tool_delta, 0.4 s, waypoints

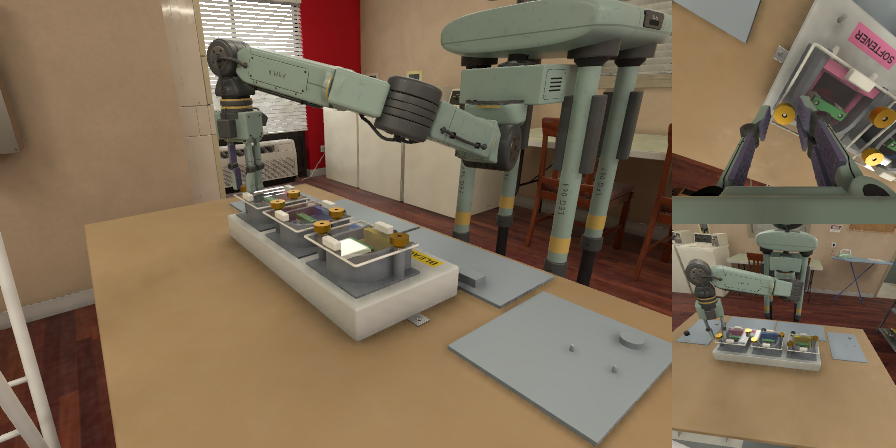R -203 190 805, 0 100 0, 89 1 -46, 34. Base. Camera 309, -1 34 94, 100 3 0

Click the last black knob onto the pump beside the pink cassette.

R536471477500499476500 B500500500
